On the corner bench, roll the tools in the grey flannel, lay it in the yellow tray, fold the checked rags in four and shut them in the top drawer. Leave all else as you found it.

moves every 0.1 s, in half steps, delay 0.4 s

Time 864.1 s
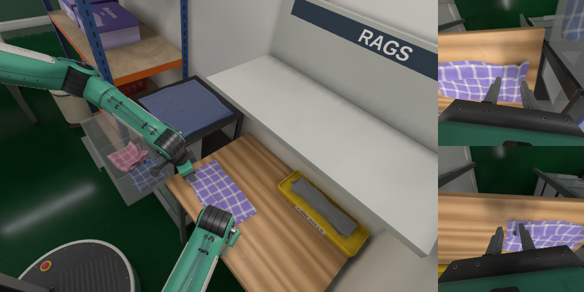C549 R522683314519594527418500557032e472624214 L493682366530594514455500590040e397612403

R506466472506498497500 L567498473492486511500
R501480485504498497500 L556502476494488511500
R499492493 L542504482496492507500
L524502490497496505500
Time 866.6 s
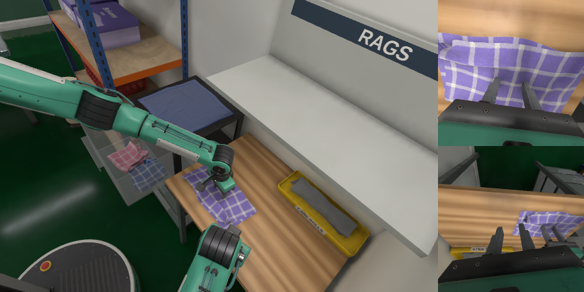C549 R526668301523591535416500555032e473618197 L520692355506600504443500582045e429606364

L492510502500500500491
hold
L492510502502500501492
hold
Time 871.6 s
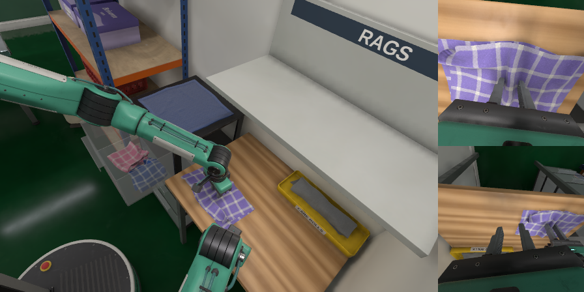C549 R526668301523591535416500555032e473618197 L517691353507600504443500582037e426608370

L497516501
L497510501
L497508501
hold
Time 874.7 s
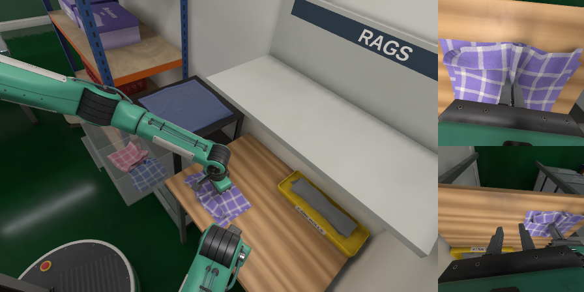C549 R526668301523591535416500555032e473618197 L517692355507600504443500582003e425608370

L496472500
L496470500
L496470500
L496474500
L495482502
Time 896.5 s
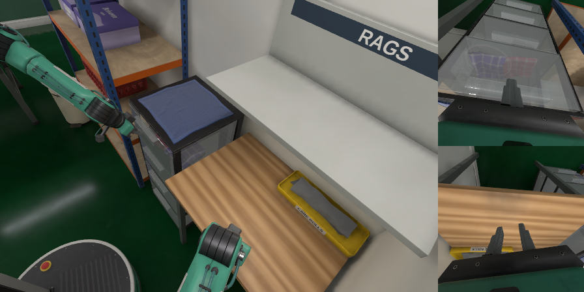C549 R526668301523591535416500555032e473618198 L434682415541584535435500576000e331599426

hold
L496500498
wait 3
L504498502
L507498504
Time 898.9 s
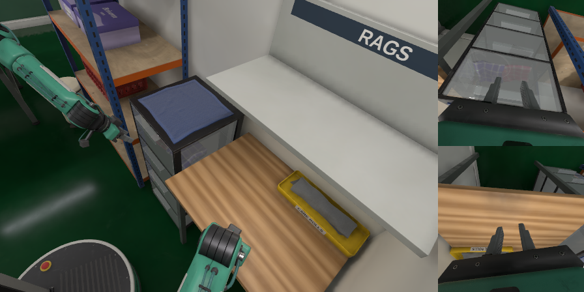C549 R526668301523591535416500555032e473618198 L422680405541584535434500576040e325596426

L472492476
L486496488
L494498494
hold
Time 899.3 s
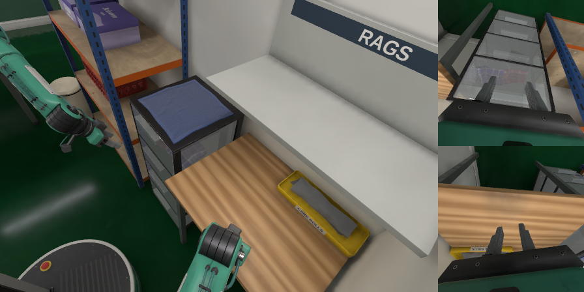C549 R526667301523591535416500555032e473618198 L412677396541584536435500576060e320594425

hold
hold
hold
hold
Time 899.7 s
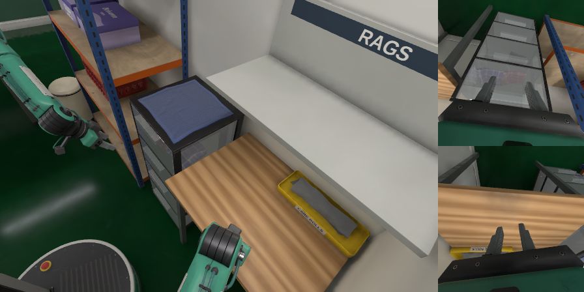C549 R526668301523591535416500555032e473618198 L409677394541584536435500576060e318594425

hold
hold
hold
hold
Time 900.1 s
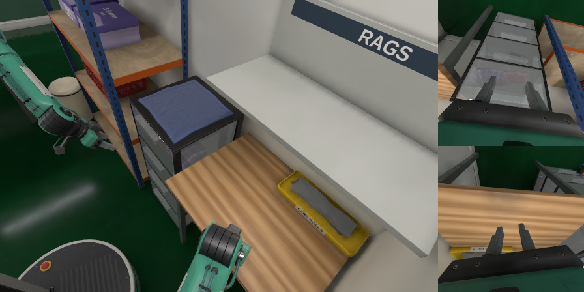C549 R526667301523591535416500555032e473618198 L409677394541584536434500576060e318594425

hold
hold
hold
hold
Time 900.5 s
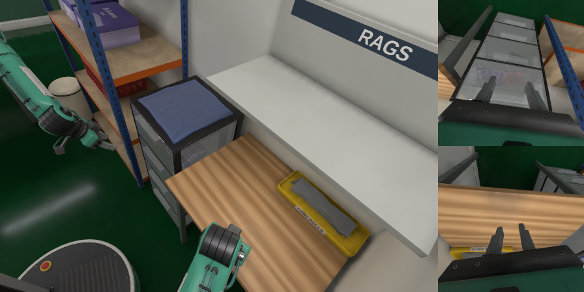C549 R526668301523591535416500555032e473618198 L409677394541584536434500576060e318594425

done
